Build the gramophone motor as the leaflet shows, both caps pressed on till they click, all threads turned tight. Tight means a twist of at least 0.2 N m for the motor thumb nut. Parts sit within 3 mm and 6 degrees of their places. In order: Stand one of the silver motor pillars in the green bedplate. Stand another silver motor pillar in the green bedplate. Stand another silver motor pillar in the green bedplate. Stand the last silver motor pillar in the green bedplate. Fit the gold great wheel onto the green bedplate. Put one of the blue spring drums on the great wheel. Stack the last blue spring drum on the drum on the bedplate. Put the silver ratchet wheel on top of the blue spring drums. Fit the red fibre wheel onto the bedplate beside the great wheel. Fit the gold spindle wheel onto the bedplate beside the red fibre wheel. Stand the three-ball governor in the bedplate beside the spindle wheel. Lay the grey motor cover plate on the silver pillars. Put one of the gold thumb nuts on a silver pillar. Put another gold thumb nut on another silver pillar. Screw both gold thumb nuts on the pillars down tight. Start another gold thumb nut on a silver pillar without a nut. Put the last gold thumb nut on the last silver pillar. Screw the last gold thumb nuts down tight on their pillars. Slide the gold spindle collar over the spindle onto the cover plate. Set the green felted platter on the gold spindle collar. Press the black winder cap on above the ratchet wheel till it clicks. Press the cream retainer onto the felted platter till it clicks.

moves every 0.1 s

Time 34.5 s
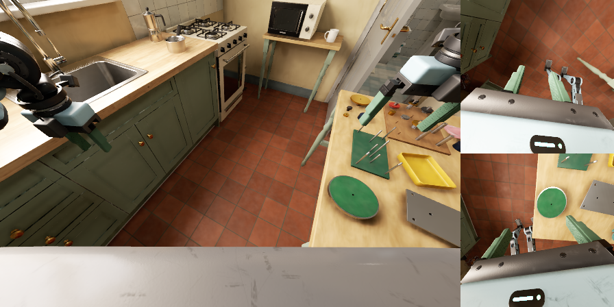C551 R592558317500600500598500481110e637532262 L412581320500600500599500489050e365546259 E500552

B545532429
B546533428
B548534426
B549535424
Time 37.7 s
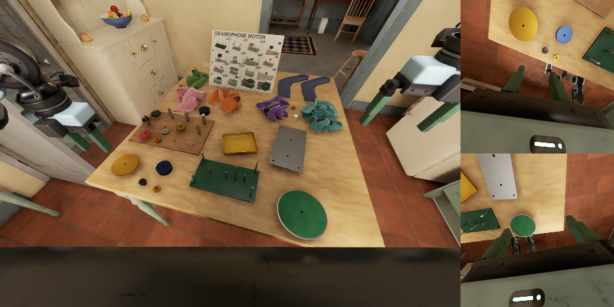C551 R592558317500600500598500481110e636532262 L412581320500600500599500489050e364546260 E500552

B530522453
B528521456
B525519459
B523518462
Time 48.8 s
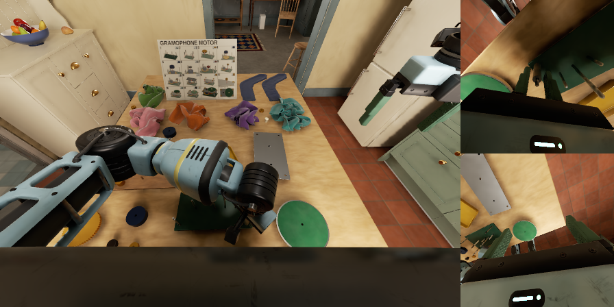C551 R592558317500600500598500481110e636532261 L514622284501600499434501576028e439564304 E500552

hold
hold
L500486500
L500471500
L499459501
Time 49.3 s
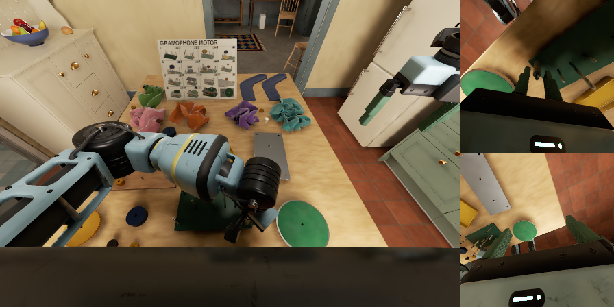C551 R592558317500600500598500481110e636532261 L514617284501600499434501575028e439561305 E500552

L495455503
L483464513500501500500
L470479523
L461492530500502501500
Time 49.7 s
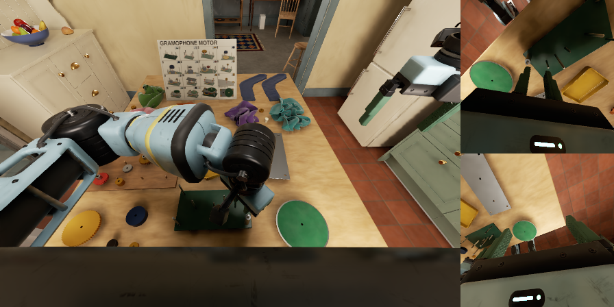C551 R592558317500600500598500481110e636532261 L507601289501600499435501576028e431553306 E500552

L459501532500503501500
L459505532
L459506532500502500500
L458505533500502500500e460496487
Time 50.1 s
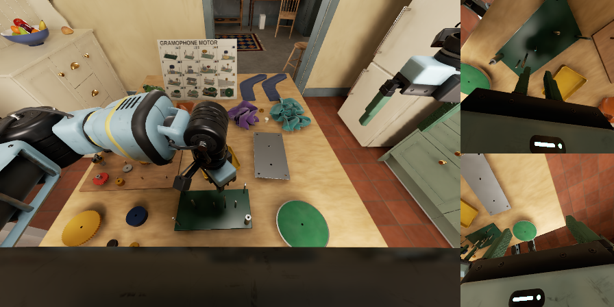C551 R592558317500600500598500481110e636532261 L489602304501600499438501578028e412552303 E500552

L458505533500502500500
L459505533500502500500
L459505532500502500500
L458505532501502501500
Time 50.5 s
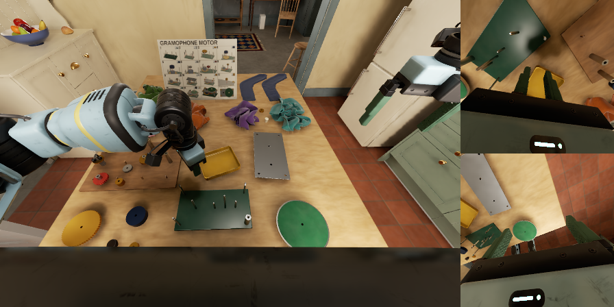C551 R592558317500600500598500481110e636532261 L471604318501600499441501580028e397551297 E500552

L459505532501502501500
L459505533500502500500
L459505533500502500500
L458505532500502500500
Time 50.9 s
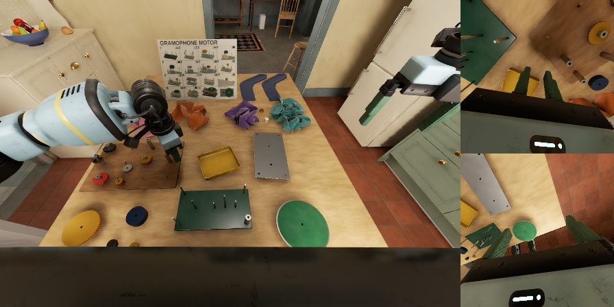C551 R592558317500600500598500481110e636532261 L453606333500600499443501582028e389551291 E500552

L459504532501502500500
L459505532501502500500
L459505532500502500500
L459505532500502501500e500496500
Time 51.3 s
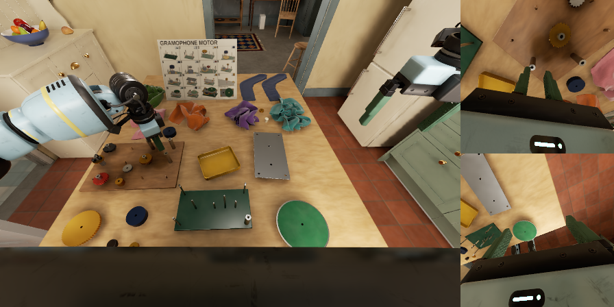C551 R592558317500600500598500481110e636532261 L435609347501600499446501584028e385551289 E500552

L460505532501502501500
L462504530501502500500
L468504526501502500500
L482502515
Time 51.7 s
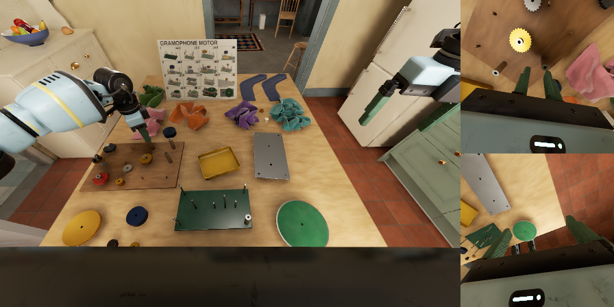C551 R592558317500600500598500481110e636532261 L419611361501600500448501586028e387551290 E500552

L494500505
hold
hold
L501508501
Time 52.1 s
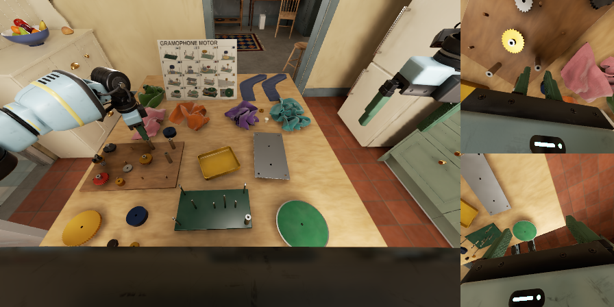C551 R592558317500600500598500481110e636532261 L417611362500600500449500586028e388551291 E500552

L501517503
L501520502
L500519501
L500518500
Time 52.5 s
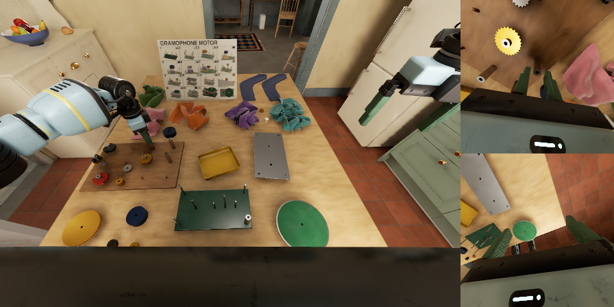C551 R592558317500600500598500481110e636532261 L418619363500600500448500586028e389554291 E500552

L500516499
L500509500
hold
hold
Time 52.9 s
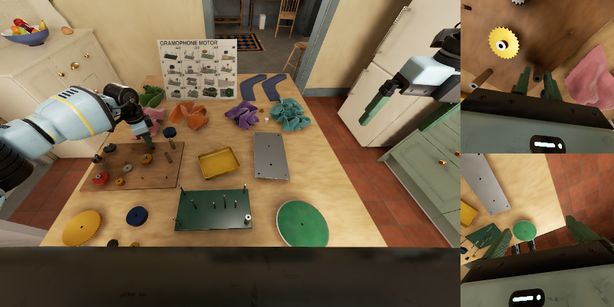C551 R592558317500600500598500481110e636532261 L418623363500600500449500586028e390556291 E500552

L500500500500500500494
hold
L500500500499500500494
L500500500500500500494
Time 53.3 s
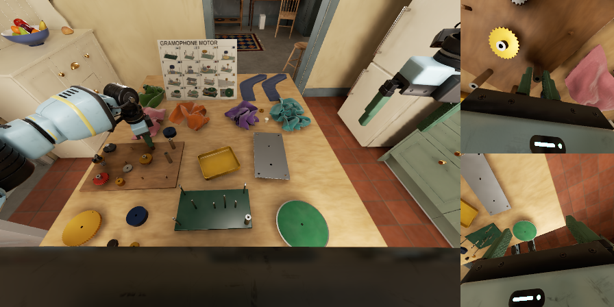C551 R592558317500600500598500481110e636532261 L418623363500600500449500586016e390556291 E500552

L500500500500500500500
L500500500500500500494
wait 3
L500500500500500500495
hold
hold
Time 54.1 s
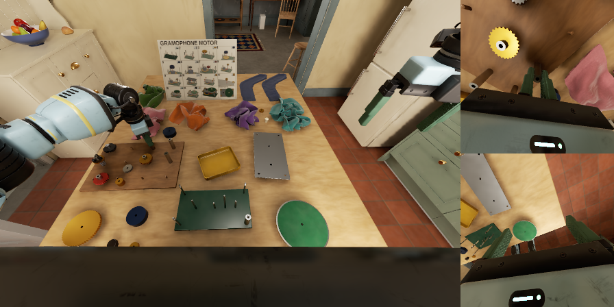C551 R592558317500600500598500481110e636532261 L418623363500600500449500586015e390556291 E500552

L500488500
L502475498
L508466490
L516466479
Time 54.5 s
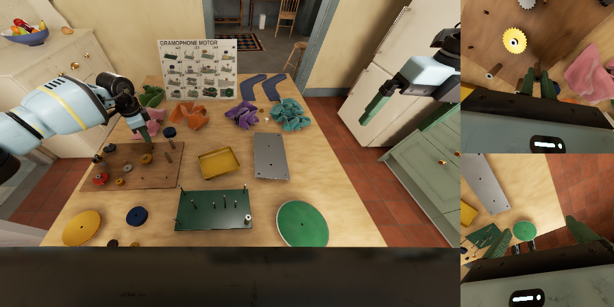C551 R592558317500600500598500481110e636532261 L419614361500600500449500586015e388553290 E500552

L524473470
L530484464
L533489461
L533490461e493493495
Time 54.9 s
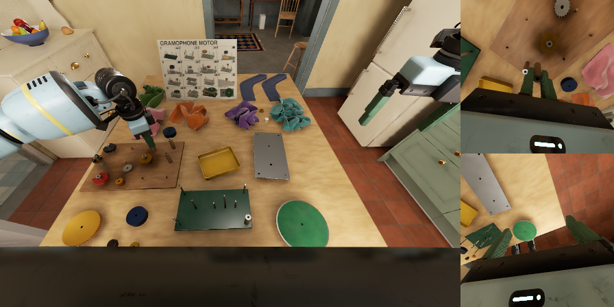C551 R592558317500600500598500481110e636532261 L433605344500600501449500586015e382550286 E500552

L533489461e496495497
L532490460e499498499
L532490460e501497501
L533490461
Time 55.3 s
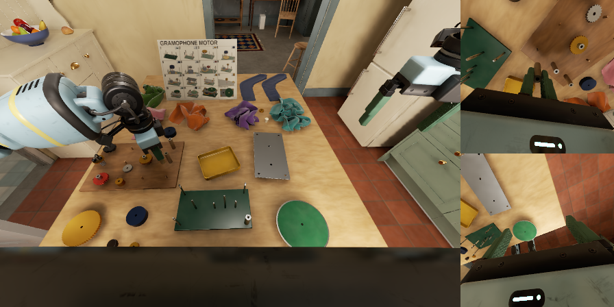C551 R592558317500600500598500481110e636532261 L446600326500600500449500586015e381548285 E500552

L534489461500500500500
L533490462
L529491466
L523493472
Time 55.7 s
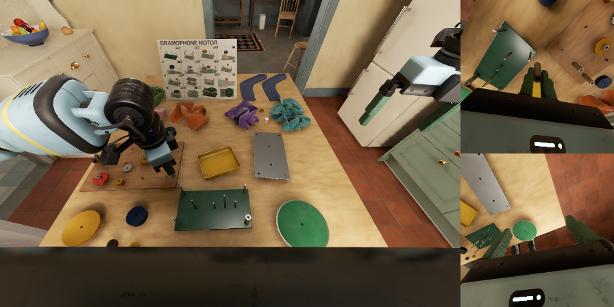C551 R592558317500600500598500481110e636532261 L459596311500600501449500586015e385547289 E500552

L513496483
hold
hold
hold
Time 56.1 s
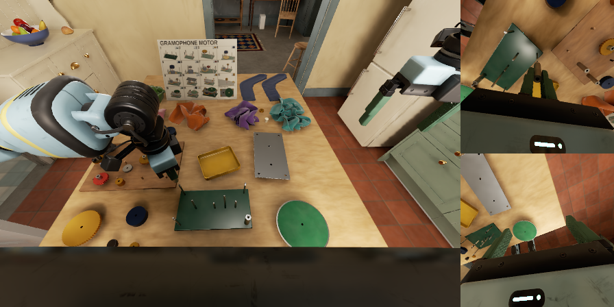C551 R592558317500600500598500481110e636532261 L461595308500600500449500586015e387547290 E500552

L501509501
L501518501
L501519501499500499500
L500514501
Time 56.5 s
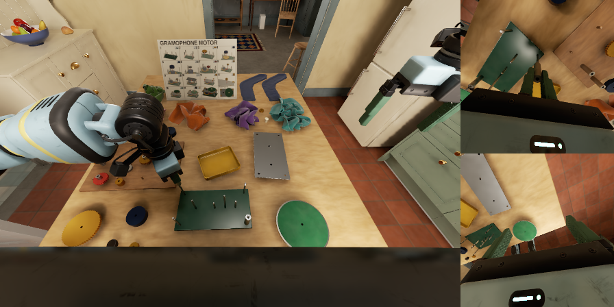C551 R592558317500600500598500481110e636532261 L462601308501600499448501586015e387550290 E500552

L500510501
L500509500
L500515500e501504500
L500522500e501507499
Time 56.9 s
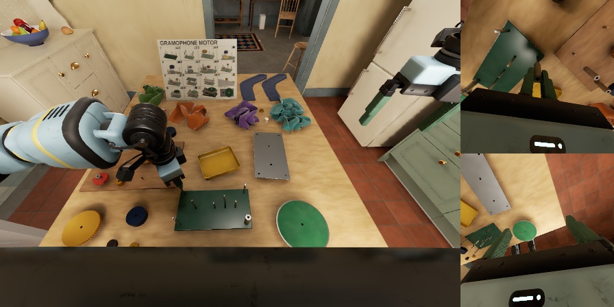C551 R592558317500600500598500481110e636532261 L462607308501600499448501586015e386552290 E500552

L500527501
L500529501
L500528500
L501524501
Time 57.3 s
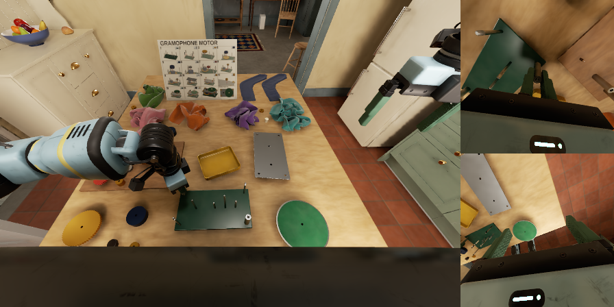C551 R592558317500600500598500481110e636532261 L462620308501600499449501586014e387558289 E500552

L501514501
hold
L501500501
hold
L501500501500500500514
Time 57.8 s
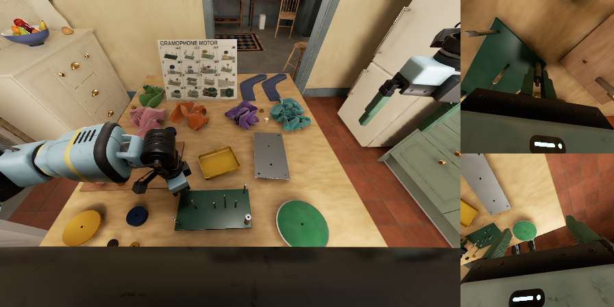C551 R592558317500600500598500481110e636532261 L462622308501600499448501586014e387560288 E500552

hold
hold
hold
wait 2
L499486500
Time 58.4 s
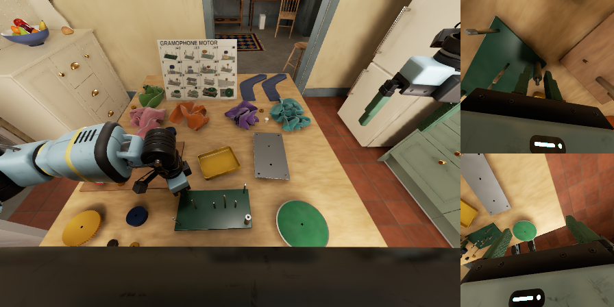C551 R592558317500600500598500481110e636532261 L462622308501600499449501586028e387560289 E500552

L501471500
L506460504
L514458508e513478514
L528474517
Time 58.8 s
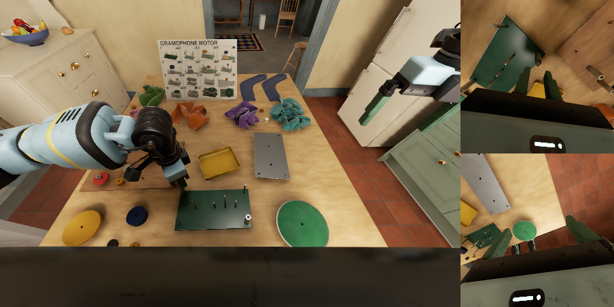C551 R592558317500600500598500481110e636532261 L465607310501600499448501586028e389552292 E500552

L540494526500501501500
L545504529
L546507529500501500500
L546508529501501500500
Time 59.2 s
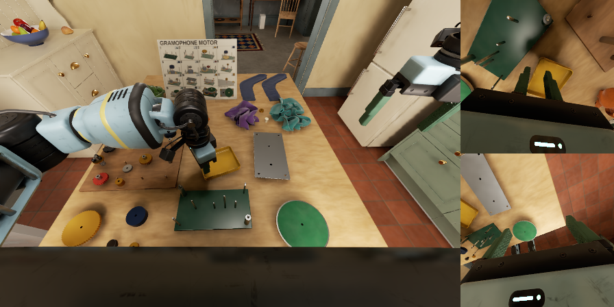C551 R592558317500600500598500481110e636532261 L483606321500600499449501586028e409552302 E500552

L546508529501501500500
L546508530501501500500
L545508529
L540508526501501499500
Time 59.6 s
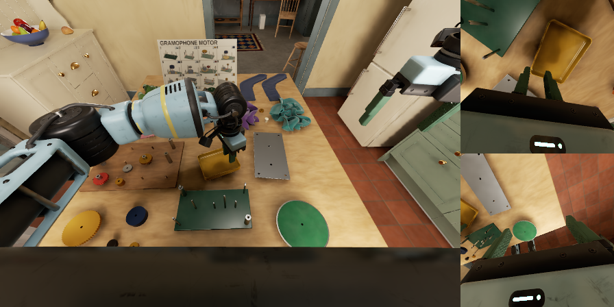C551 R592558317500600500598500481110e636532261 L503609334500600499451501587028e432553306 E500552

L533507521
L519504512501501500500
hold
hold
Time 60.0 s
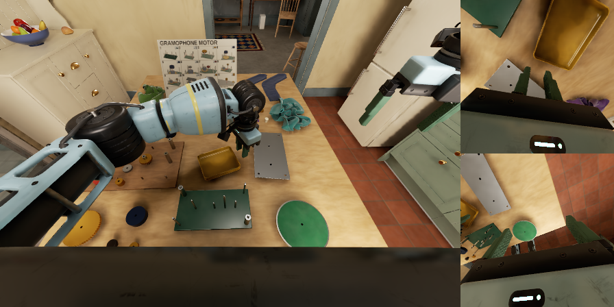C551 R592558317500600500598500481110e636532261 L513611339500600499452500588028e443554306 E500552

L499501501
hold
B500500501
B501499507
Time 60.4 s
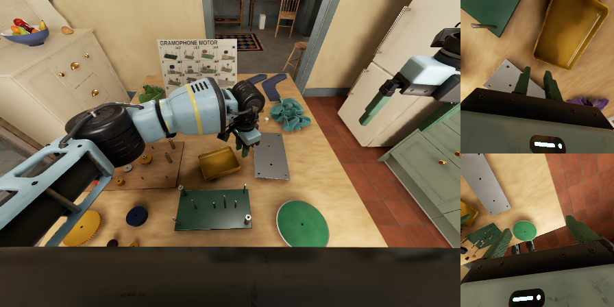C551 R592558317500600500598500481110e636532261 L512611339500600500452500588028e443554306 E500552

B504499520
B508498534
B511498547
B513498557
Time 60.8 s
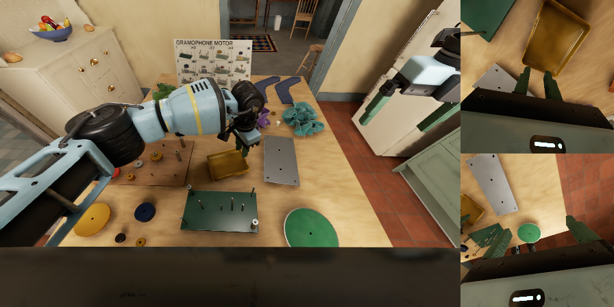C551 R592558317500600500598500481110e636532261 L512611340500600500452500588028e443554306 E500552

B514497565
B515497570
B516497573
L500500500 B516497573
